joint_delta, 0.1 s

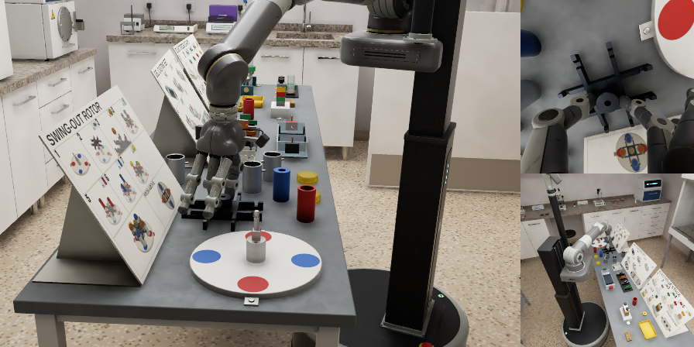R joints -67 78 21 46 -43 69 -24, 243 715 45, 0 0 -100, 0 100 0, 35, tips 0 -30 175, 30 125 157, 0 29 178, -30 121 160. Torso joints 914. Base. Camera -299 1762 519, 38 -86 -34, -91 -40 2

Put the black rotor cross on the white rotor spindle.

R500500500500500500500483t500509497i500498503m500484494r500502498
